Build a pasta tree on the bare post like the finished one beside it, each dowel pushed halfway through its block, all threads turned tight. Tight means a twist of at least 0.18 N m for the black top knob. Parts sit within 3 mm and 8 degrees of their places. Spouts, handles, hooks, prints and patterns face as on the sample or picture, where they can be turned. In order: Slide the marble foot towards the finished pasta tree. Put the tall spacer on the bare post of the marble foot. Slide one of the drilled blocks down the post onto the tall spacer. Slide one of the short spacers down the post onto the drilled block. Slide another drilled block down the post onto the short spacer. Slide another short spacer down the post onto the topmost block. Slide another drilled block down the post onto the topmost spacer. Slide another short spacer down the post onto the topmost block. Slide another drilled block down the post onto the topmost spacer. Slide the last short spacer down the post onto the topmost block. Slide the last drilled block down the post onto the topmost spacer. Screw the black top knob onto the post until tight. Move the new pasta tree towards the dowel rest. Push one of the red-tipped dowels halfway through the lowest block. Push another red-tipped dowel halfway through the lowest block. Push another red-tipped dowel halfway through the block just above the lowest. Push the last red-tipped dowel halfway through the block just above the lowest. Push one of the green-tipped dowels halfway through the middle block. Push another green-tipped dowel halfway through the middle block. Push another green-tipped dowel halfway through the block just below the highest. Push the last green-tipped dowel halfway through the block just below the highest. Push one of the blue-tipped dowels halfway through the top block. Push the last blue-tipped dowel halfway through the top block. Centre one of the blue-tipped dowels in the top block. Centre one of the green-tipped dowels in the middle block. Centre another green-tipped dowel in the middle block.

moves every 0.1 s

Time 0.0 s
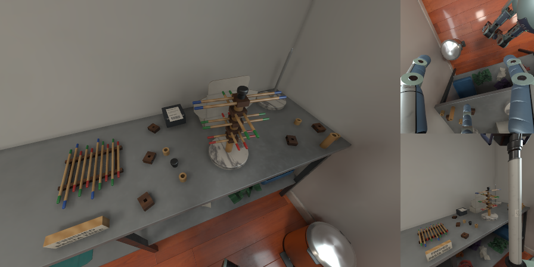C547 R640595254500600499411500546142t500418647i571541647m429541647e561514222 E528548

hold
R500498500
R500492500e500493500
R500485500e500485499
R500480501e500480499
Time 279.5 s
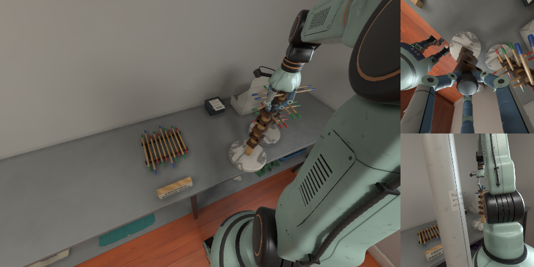C550 R567597362500600500577501564020t500480645i515511645m487509645e547512279 E478550

R478492513500487501500
R478492514500487501500
R479492513500487501500
R480492513500487501500
R480492514500487501500
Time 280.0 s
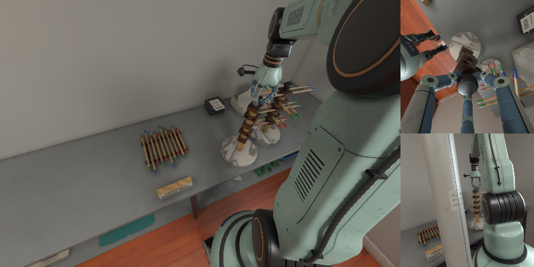C550 R556597370500600500559500581020t500481645i515511645m487509645e546514285 E478550

R481491514500488501500
R481492514500488501500
R482492514500487501500
R482492514500487501500
R482491514500487501500
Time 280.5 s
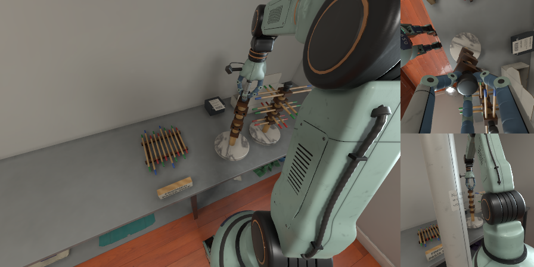C550 R545597379499600500538500593020t500480645i515511645m487509645e544517292 E478550

R482491514500487500500
R483492514500487500500
R483492515500487501500
R484492515500487501500
R484491515500487501500
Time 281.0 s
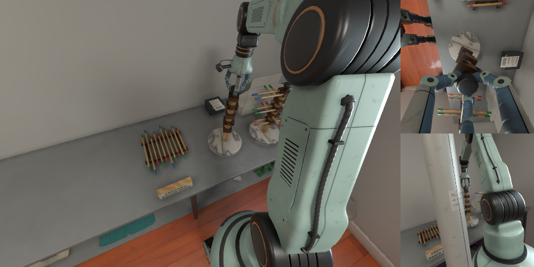C550 R536597388499600500514500599020t500480645i514511645m487509645e542521300 E478550

R484491515500487500500
R485491515500488500500
R484492514500488500500
R485492514500487500500
R484491514499487500500
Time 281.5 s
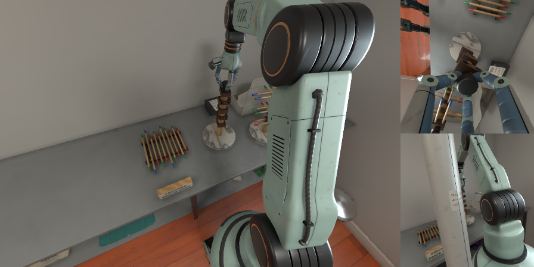C550 R527597397500600500489499599020t500480645i514511645m487509645e538526309 E478550

R484491515500487501500
R485492514500487501500
R487494512500489500500
R489497510500491500500
R492499507500494500500
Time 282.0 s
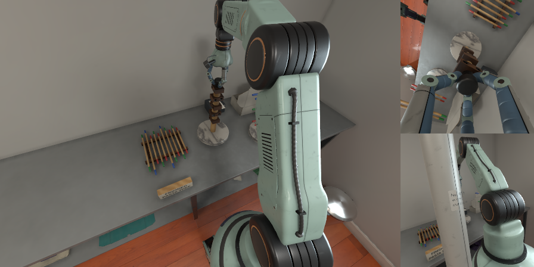C550 R520599404499600500469500595020t500480645i514511645m487509645e535533317 E478550

R496500503500496500500
R498501500
R499502498
R500502498
R501501498499499500500
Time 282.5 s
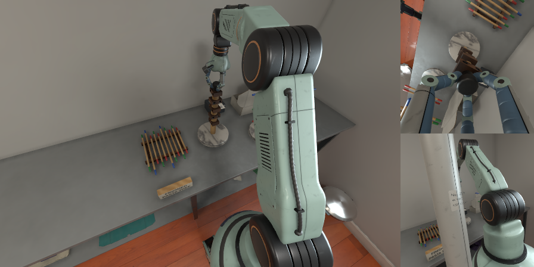C550 R519604406499600500467499594020t500480645i514511645m487509645e534535319 E478550

R501497498
R500494498500500500500
hold
hold
hold
